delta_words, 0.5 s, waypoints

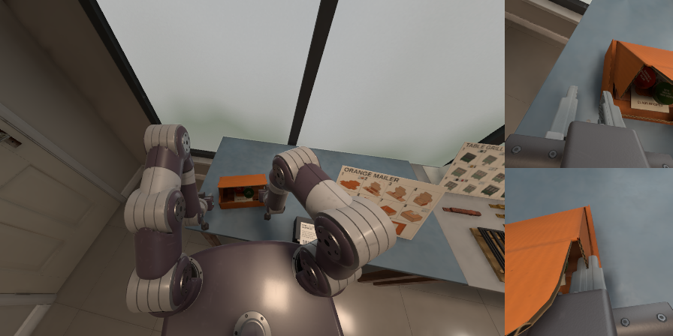R 70 742 424, -6 71 70, 100 2 7, 2. L -216 714 371, -5 71 70, 100 0 7, 30. Base. Camera 875, 0 80 60, 100 0 0

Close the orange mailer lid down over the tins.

R right 0 tipaway 0 close 2 L left 23 away 48 tipnear 20 cw 27 tipleft 19 close 16 B500500500
